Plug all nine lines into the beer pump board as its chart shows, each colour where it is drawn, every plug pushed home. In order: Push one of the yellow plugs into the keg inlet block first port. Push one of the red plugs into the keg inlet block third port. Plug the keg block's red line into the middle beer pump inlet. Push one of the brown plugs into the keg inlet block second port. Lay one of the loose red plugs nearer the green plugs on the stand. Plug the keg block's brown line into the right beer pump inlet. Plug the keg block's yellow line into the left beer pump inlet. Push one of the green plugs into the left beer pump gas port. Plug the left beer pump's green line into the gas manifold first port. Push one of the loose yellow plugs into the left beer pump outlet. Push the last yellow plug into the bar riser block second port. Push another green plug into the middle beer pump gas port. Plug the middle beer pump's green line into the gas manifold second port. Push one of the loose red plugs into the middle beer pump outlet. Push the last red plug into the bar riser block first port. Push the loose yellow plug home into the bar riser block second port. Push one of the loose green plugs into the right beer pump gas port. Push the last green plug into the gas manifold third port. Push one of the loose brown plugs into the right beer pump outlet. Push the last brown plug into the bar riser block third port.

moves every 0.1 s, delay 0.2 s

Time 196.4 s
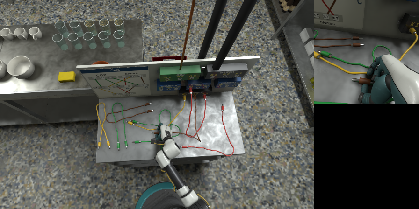C569 R496791314454588511522499598013t517527606i517566608m506544574r490540566l479539560e546749210

hold
hold
Ri499501500l500500499
R500500497499498500500
R500495497499494500500
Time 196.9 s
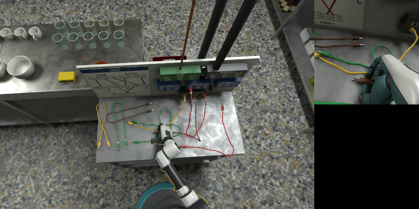C569 R496791314454588511522499598013t517527606i517566607m506544574r490540566l479539560e546749210

R500494497499489501500r501500500
R500496496500486501500
R500501497500488500500i500499500
R499505498500493500500
R499507499
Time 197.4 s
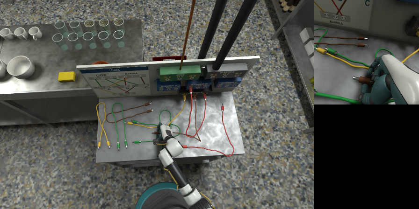C569 R497790312453588503505499600014t517527606i517567608m506544574r491540566l479539559e550749212

R499507499l500500501
R499507499t500505500i500495500
R499506500
hold
Ri501495500
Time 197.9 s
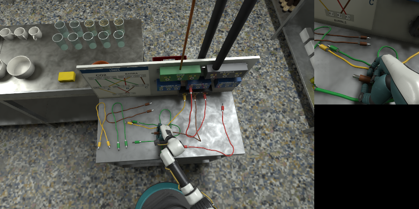C569 R497791312453588503504499600010t518529607i517565608m506544574r490540566l479539559e550749213

Rt500502500i501495500
Rt500499500i501495500
Rt499497500i500494500
Ri500494499
Ri501494499
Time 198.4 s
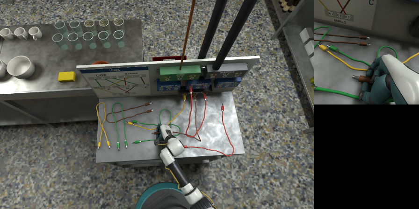C569 R497791313453588503504498600008t518529607i518560609m506544574r490540566l479539559e550749213

Ri501494499
Ri501494499
Rt500501499i500499499
Rt501511496i502491494m500500498r500501499l500500499
Rt502519491i504484488m500500497r500500497l500500497
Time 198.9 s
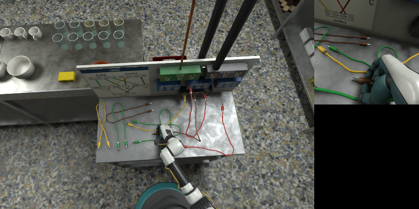C569 R497791313453588503504499600007t518528607i519556609m506544574r490540566l479539559e550749213

Rt503524487i505479484m500500497l501500497
Rt502523486i505478484m500500497r500500497l501501497
Rt501523485i505477483m500500497r500500497l501501498
Rt501523485m500500497l500500498
Rt501523485i505476482m500500497r499500497l500500498
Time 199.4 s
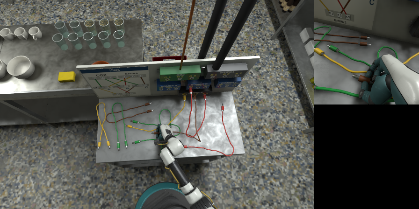C569 R497792313453588503504499600003t519532607i518557609m506544570r491540561l479540555e550749213

hold
Rt501523484i505475481m500500497r500501497l500501498
hold
hold
Rt501524484m500500497r500501498l500501499
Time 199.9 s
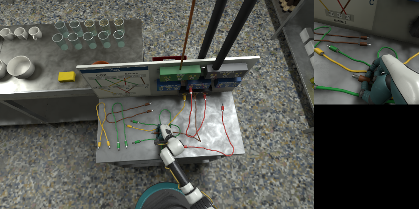C569 R497792313453588503504499600003t519533607i519557609m506545566r490541558l479540552e550749213

hold
hold
Ri506475481m500500499r499501499
R500503497
R502490492497501501500
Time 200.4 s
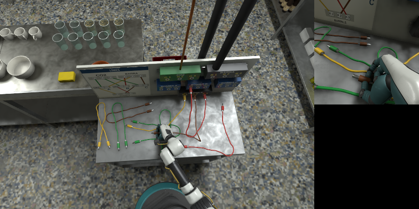C569 R497792313453588503504499600003t519533607i518557609m506545563r490542556l478541551e550749213

R505475485494501502500
R510468470489500504500
R515470456485499504500t501522485i505476482r500501499
R519469446483498503500t501524483i506475480
R521462445483498500500t502524483
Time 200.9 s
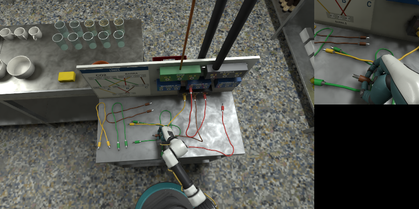C569 R500783303450586492504511599003t519533608i518557610m506545563r490543556l478541551e557750209

R526452455487500496500
R532446469492503492500
R542446485495508489500
R549451498497514487500
R555459510497521487500
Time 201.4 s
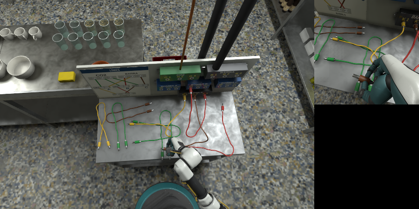C569 R515761284455587479510528595003t519533608i518557610m506545563r490543556l478541551e572748208

R557466519498525487500
R555472526500528487500
R552475532502528488500
R549477537503528490500
R549479542505528491500t501521486i505477483m500500499l500501499
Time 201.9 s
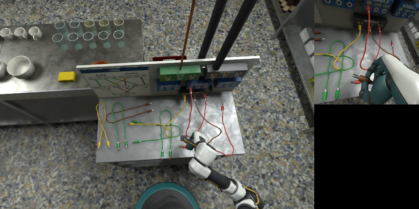C569 R542746294468594493552523582003t519533607i518557610m506545563r490543556l478541551e600730228

R548483547505527494500t500516490i504481487m500501498r500501499
R547487550506526496500t499513492i503484490
R547493551505524498500
R547500551504522500500t500515491i504482488m500500501
R547510550503521502500t501518489i504480486
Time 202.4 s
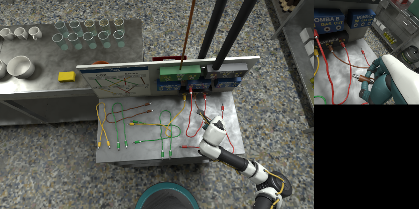C569 R567739317478597512584512553004t519533608i519557610m506546561r490544555l478542550e612708241

R546518548503520504500t501520487i505478484r500499501
R536523544505520507500t502522485i506476482l500500501
R526522542507521509500t502524484i506475480
R511515538509520509500
R499506534510517508500
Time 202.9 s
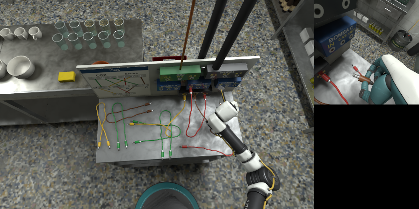C569 R587747341475593526596519522003t519533607i518557610m506546562r490543556l478542551e601714247

R491502531508512505500
R489502527505507503500
R491502517
hold
R498498500t502523484i506476481
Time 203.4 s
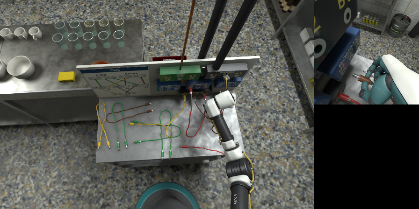C569 R585749356473588540596527506003t519533608i518557610m506546562r490543556l478542551e583719256

Rt501519488i505479485r500501499l500500499
R499498498501500500500t500514491i504483489m500500499r500501498
Rt499512493i503485491r500501499
Rl501500500
R499498499t500512493m500500501r500500501
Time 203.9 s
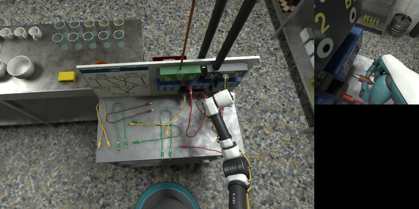C569 R585749357474587541596526506003t519533608i518557610m506546561r490544555l477542550e583719256

hold
R500498501
R501496507502500500500
R501495510503500500500
hold
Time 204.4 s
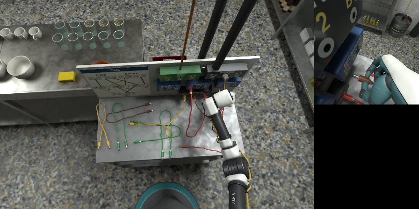C569 R585749358474587541596526506004t519533608i519557610m506546562r490544556l478542550e582719257

R500498502501500500500
R500498501
R500497502
R499497503
R499497504t500513492i503484490m500499500
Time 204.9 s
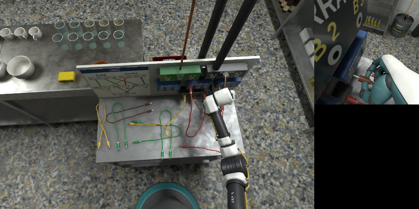C569 R585749361473586543596526507004t519533608i519557610m506546562r490544556l478542550e580718258

Rt501516491i503482488
Rt502518489i504480486
Rt503520488i505478484
Rt503522486i505476482
Rt503524484i506475480
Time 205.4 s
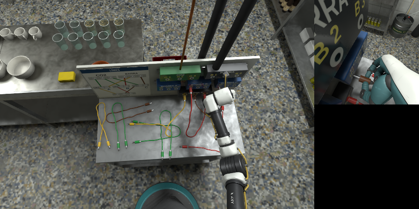C569 R586749361473586543596526507003t518533607i518557610m506545562r490544556l478542550e579717259

hold
R499498502
R499498499
R499498495
R500498494
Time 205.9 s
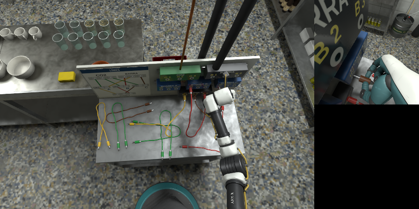C569 R585748361473586543596526507003t518533607i518557610m506545562r490544556l478542550e579718259

R500498493t502521486i505477483
Rt502517490i504481487m500501499r499500499
Rt501512493i503485491
hold
hold
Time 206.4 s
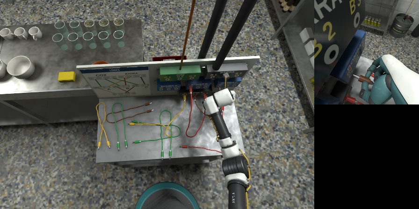C569 R586749359473586543596526507004t519533608i519557610m506546562r489544555l478542550e582718257

hold
hold
hold
R500497498m500499501r500500501
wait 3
R500497499
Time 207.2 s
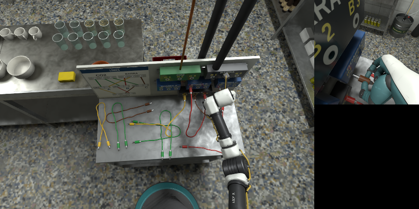C569 R586748359473586543596526507003t519533608i519556610m506545562r489543556l478542550e582718257

R500496500
hold
R499497500
R499498500
R499498501
R499498503
R499497504
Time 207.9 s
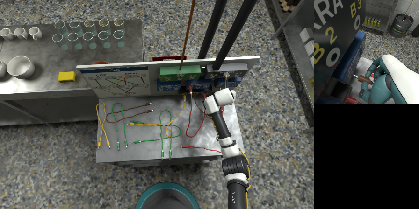C569 R586748360473586543596526507003t519533608i519556610m506545562r489543556l478542550e581718258

hold
hold
hold
hold
hold
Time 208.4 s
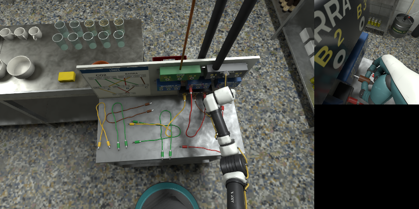C569 R586748362473586543596526507003t519532608i519557610m506545562r489543556l478542550e579717259

R500496500
R500494501500501500500
R499494502500502500500
R498495503t501514492i503483489
R498496506500502500500t502517490i504481487l500499501
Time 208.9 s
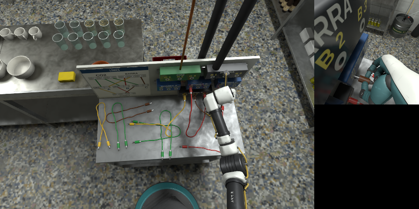C569 R586747362474586543596526506003t519532608i518557610m506545562r489543556l478542550e578717260

R497496509500503500500t502519488i504479485
R496496511500504500500t503521487i505477483
R496496511500504500500t503523485i506475481
R496495512500503500500t504524484i506474479
R496495513500502500500
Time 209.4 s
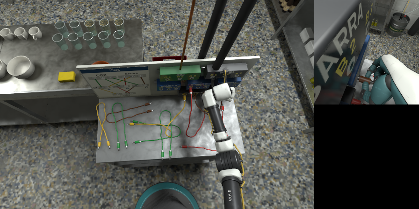C569 R585747365476587543596526499003t516533607i518557610m506545562r489543556l478541551e572714264

R496496513t505524484
hold
R498497504502499500500
R499497495502497500500
R499497493
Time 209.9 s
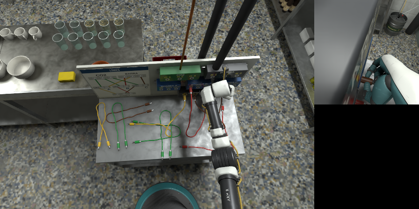C569 R585747367477587543596526498002t514534607i518558611m506545562r489543556l478541551e569712266

R498496494500498500500
R498496495500499500500t505522485i506475480r500500499
hold
Rt504523484i506474479
hold
